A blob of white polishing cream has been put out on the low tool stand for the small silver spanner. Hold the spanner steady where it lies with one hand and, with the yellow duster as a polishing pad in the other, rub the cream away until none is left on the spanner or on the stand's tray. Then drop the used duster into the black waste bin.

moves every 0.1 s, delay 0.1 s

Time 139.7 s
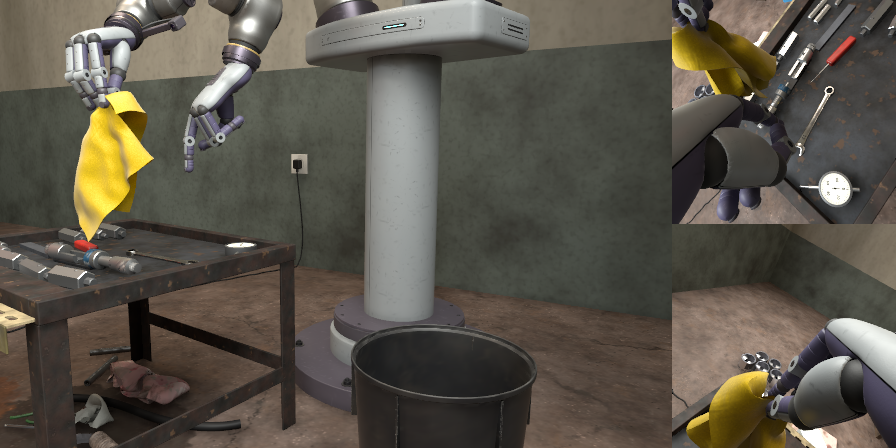C509 R413484466510595472467476409000t518545638i523559639m506546634r488550632 L457502485523596517581472551000t536414604i529376633m505472583r489475577

R540499485499495499500 L538479469497493501500
R541500485500494499500 L539478468497493501500
R540500485500494499500 L538478469497493501500
R541499485500495498500 L539478469497493501500
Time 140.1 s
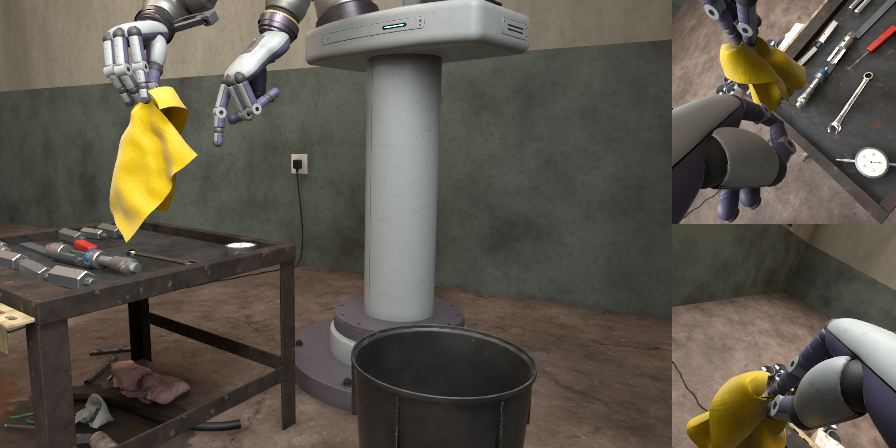C509 R431483460513595472474476406000t518545638i523559639m506546634r488550632 L473492472518597515576476561000t536414604i529376633m506472583r489475577

R541499485499495498500 L539479469497494501500
R541499485499495499500 L539479469497494501500
R541500486499495499500 L539481469497493501500
R540500486500495499500 L541484470498493501500
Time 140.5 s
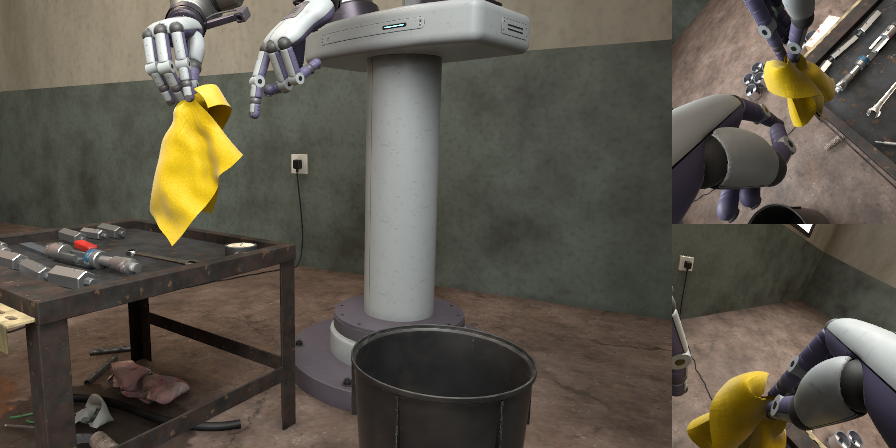C509 R449483453517594472481475405000t518545638i523559639m505546634r488550632 L490483458514598513570481569000t536414604i529376633m506472583r489475577

R540501486500495499500 L543488472498494501500
R542502486499495499500 L545491472497494501500
R541503487499495499500 L545494473497494501500
R541503488499495499500 L545495473498493501500
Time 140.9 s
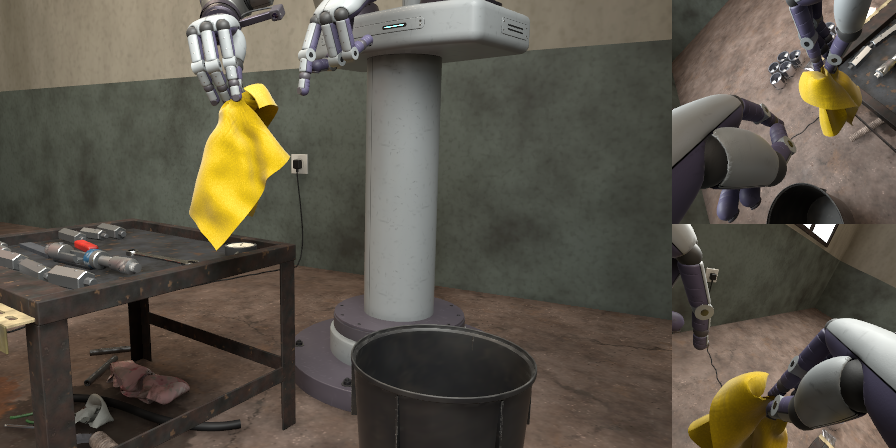C509 R467484447520594473488475404000t518545638i523559639m505546634r488550632 L508478446511599511564485576000t536414604i529376633m506472583r489475577

R541504488500495499500 L545495473498493501500
R542505488500495499500 L546495473497494501500
R542505488499496499500 L545495474497494501500
R541505489499496499500 L545495473498494502500
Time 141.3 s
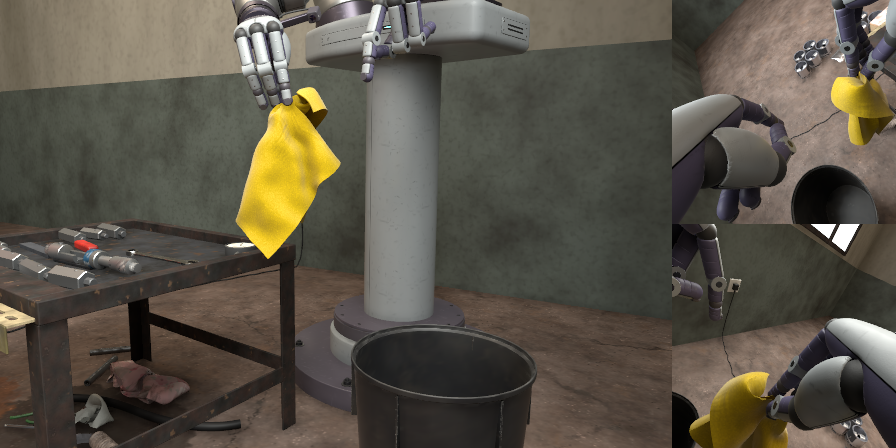C509 R485485442524594474494475403000t518545638i523559639m505546634r488550632 L528476434508599508556488582000t536414604i529376633m506472583r489475577

R541505489499496499500 L545495473498494502500
R541505488499496499500 L545495473497494501500
R541506488500495499500 L544495474497494501500
R541508488500495499500 L546494473498493501500
